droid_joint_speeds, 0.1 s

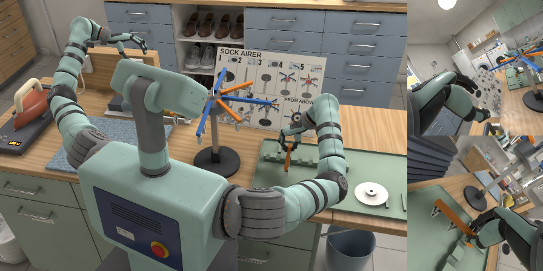R joints 59 31 -23 65 124 -121 -30, 543 -146 968, 0 0 -100, -24 97 0, 7, tips 13 30 104, 20 50 105, 6 50 105. L joints 57 75 -13 56 163 -110 -5, 516 427 1215, 4 -54 -84, -64 64 -43, 48, tips 13 -9 104, 18 -70 105, 3 -70 105. Torso joints 282. Base. Camera -454 -434 1879, 65 41 -64, 48 -87 -7

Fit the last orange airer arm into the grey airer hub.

[0.37, 0.33, -0.11, 0.24, 0.48, -0.10, 0.64, 1.00, 0.000, -0.011, 0.005, 0.000, 0.000, 0.000, -0.007, 0.010, -0.001, 0.00, 0.00, 0.00, 0.01, 0.00, 0.00, 0.00, 0.41, 0.000, 0.000, 0.000, 0.000, 0.000, 0.000, 0.000, 0.000, 0.000, 0.000, 0.000, 0.000, 0.00]
